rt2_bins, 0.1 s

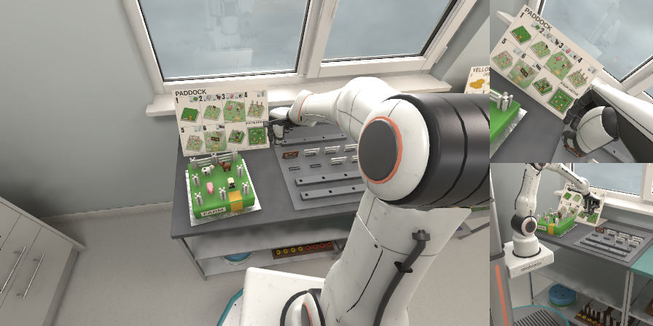R 660 135 149, 3 3 -100, 95 32 4, 13, tips 21 49 177, 34 83 178, 9 84 178, -14 57 94, -30 55 84. Base. Camera 18 168 744, 64 9 -76, 14 -99 0

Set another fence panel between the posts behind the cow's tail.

0 135 112 123 128 129 126 231 128 128 128 128 128 128 128 128 128 128 128 128 128 128 128 128 128 128
